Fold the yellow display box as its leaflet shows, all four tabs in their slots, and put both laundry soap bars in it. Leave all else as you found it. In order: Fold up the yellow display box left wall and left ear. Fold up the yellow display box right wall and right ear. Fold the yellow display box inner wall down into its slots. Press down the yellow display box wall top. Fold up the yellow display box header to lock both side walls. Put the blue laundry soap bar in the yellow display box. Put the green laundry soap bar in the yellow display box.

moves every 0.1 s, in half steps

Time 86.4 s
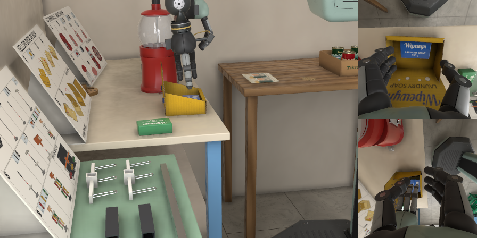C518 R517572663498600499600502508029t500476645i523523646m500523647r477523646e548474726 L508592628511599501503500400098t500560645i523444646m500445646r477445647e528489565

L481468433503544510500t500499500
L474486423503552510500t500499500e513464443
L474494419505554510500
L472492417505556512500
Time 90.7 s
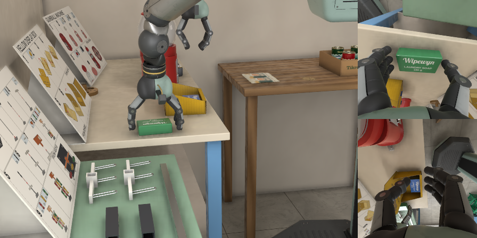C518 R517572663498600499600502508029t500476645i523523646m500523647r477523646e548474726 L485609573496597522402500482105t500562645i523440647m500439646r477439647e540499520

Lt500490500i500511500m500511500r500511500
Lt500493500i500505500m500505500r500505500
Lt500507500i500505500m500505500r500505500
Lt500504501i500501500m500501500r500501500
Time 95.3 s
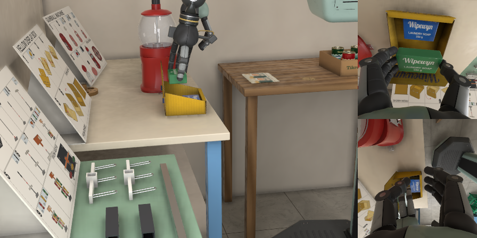C518 R517572663498600499600502508029t500476645i523523646m500523647r477523646e548474726 L502586629478598499507500400087t500556645i523451647m500451647r477451647e528486565

L508534504498496530500
L510542503498498534500
L508540504498500532500
L500532502499500526500
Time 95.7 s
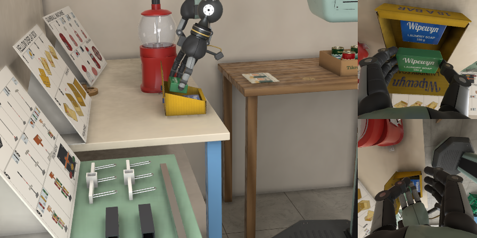C518 R517572663498600499600502508029t500476645i523523646m500523647r477523646e548474726 L502595630456590496509500400087t500556645i523451647m500451647r477451647e528491572

L492524500499500518500
L490516497
L492512496
L494512496502500496500
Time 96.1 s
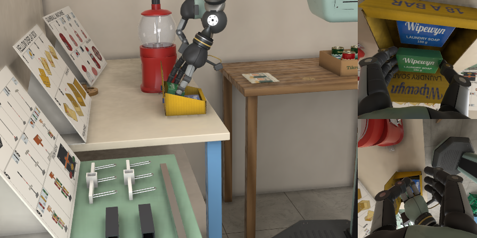C518 R517572663498600499600502508029t500476645i523523646m500523647r477523646e548474726 L500600630449586496509500400087t500556645i523451647m500451647r477451647e527495575

L498512498501500488500
L496510498503500476500e499500478
R502498498 L494506496502500470500
L492506496502500468500
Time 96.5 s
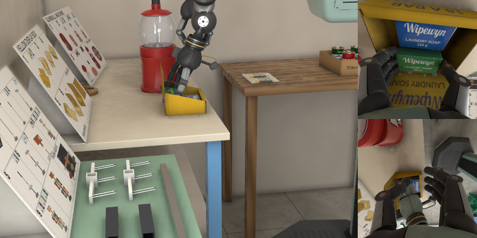C518 R517572663498600499600502508029t500476645i523523646m500523647r477523646e548474726 L498603630464593497509500400087t500556645i523451647m500451647r477451647e527495571

L494508498502500470500
L496512500503500482500
L500516500
L504512498
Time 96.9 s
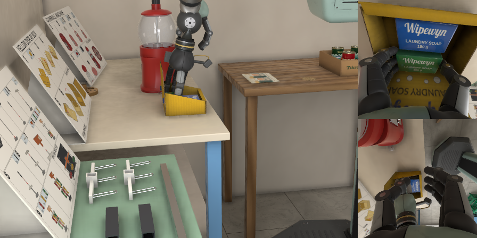C518 R517572663498600499600502508029t500476645i523523646m500523647r477523646e548474726 L498606630478598498509500400087t500556645i523451647m500451647r477451647e527499569

hold
hold
hold
hold
L502500498
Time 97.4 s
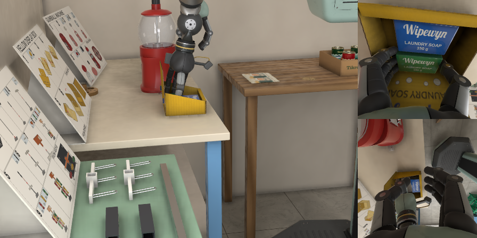C518 R517572663498600499600502508029t500476645i523523646m500523647r477523646e548474726 L498607630478597498509500400087t500556645i523451647m500451647r477451647e527499569

L502502498
L502506500
L502506500
L502506500
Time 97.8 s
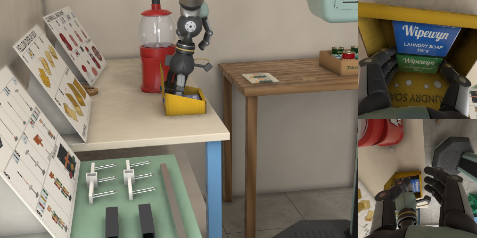C518 R517572663498600499600502508029t500476645i523523646m500523647r477523646e548474726 L498608630478597498509500400087t500556645i523451647m500451647r477451647e527500569

L502506500
L502498498
hold
hold
hold
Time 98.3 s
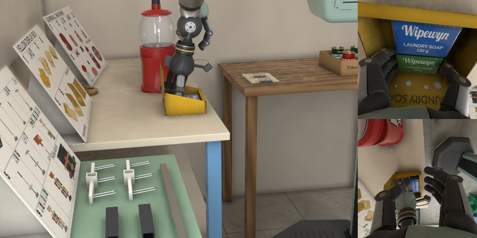C518 R517572663498600499600502508029t500476645i523523646m500523647r477523646e548474726 L498609630478597499509501400087t500556645i523451647m500451647r477451647e527500569

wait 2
Li500507500m500507500
Rt500496500i500504501m500504500r500504500 Lt500493501i500503500m500503500r500503500
Rt500493500i500507501m500507500r500507500 Lt500501500i500500501m500500501r500499500
Rt500490500i500510500m500510500r500510500 Li500499500m500499500
Rt500488500i500511500m500512500r500511500 Lr500499500
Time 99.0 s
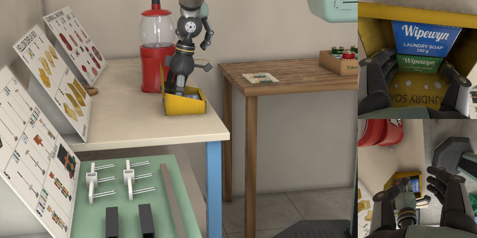C518 R517572663498600499600502508043t500469645i523530647m500530647r477530647e548474726 L498609630478597499509501400090t500558645i523450647m500450647r477450647e527500569

Rt500487500i500512500m500512500r500512500 Lt500501500i500499500m500499500r500499500
Rt500487500i500512500m500512500r500512500 Lt500501500i500498500m500498500r500498500
Rt500487500i500512500m500512500r500513500 Lt500505500i500494500m500494500r500495500
Ri500509500m500509500 Lt500504500i500494500m500494500r500494500
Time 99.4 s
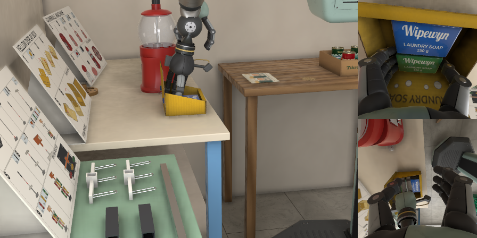C518 R517572663498600499600502508071t500455645i523544647m500544647r477544647e548474726 L498609630478597498509500400096t500560645i523447647m500447647r477447647e527500569

Lt500501500
Lt500499500i500496500
Lt500498500i500497499m500498499
Rm500501500
Rt500499500 L502496500t500499500m500499500
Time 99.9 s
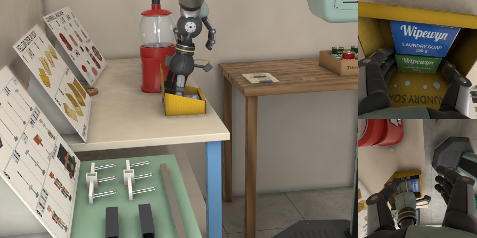C518 R517572663498600499600502508078t500451645i523547647m500547647r477548647e548474726 L498609630478597498509500400098t500559645i523444647m500444646r477443647e527500569

L504494500i500498499m500499500
L504480500
L504460500
L504438500i500497500
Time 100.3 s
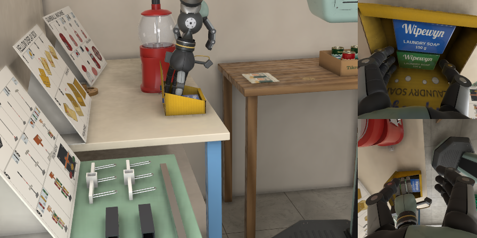C518 R517572663498600499600502508079t500451645i523547647m500548647r477548647e548474726 L498604630478597498509501400098t500559645i523443646m500443647r477443647e527498568

L506420500
L510412497i500500501
L514408497e510440492
L516404499i500502500e516422499
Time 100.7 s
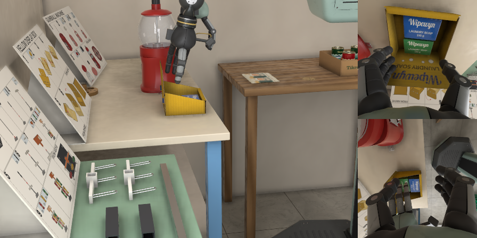C518 R517572663498600499600502508079t500451645i523547647m500548647r477548647e548474726 L500586630478597499509501400098t500559645i523442647m500443647r477443647e528486565

L516402499e524410503
L514428499e520434505
L508470498e508476504
L502494498
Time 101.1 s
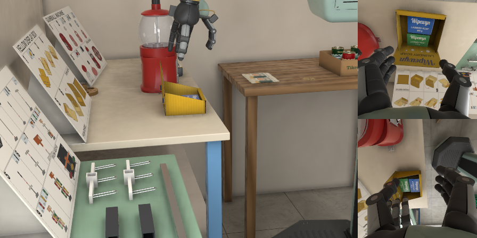C518 R517572663498600499600502508079t500451645i523547647m500548647r477548647e548474726 L502571630477597499509501400098t500559645i523443646m500443647r477443647e532472565

hold
hold
hold
hold
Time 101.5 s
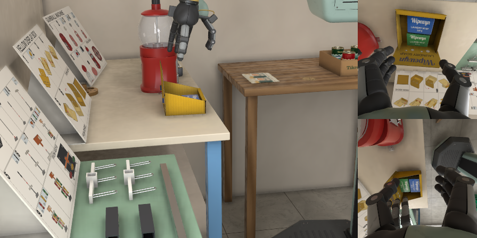C518 R517572663498600499600502508079t500451645i523547647m500548647r477548647e548474726 L502571630478598499509501400098t500559645i523443646m500443647r477443647e532472565

hold
hold
hold
hold
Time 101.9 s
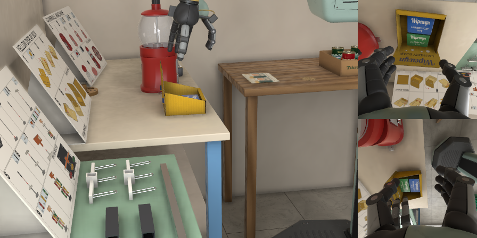C518 R517572663498600499600502508079t500451645i523547647m500548647r477548647e548474726 L502571630478597499509501400098t500559645i523443646m500443647r477443647e532472565

hold
hold
hold
hold
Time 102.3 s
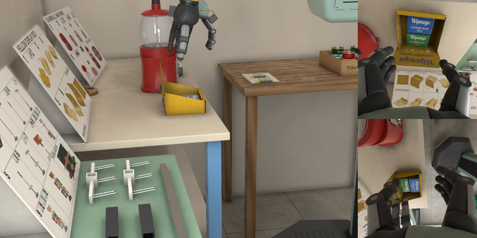C518 R517572663498600499600502508079t500451645i523547647m500548647r477548647e548474726 L502571630478597499509501400098t500559645i523443646m500443647r477443647e532472565

done
